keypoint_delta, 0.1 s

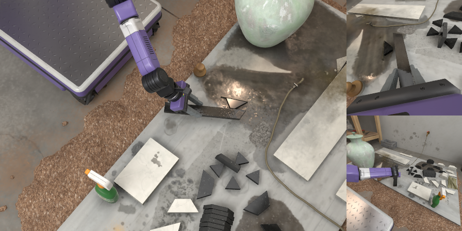R 106 1626 733, 62 78 -7, -11 0 -99, 40. Camera 1731, 0 92 40, 100 0 0

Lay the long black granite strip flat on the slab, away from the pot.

R495527497499501489501500509
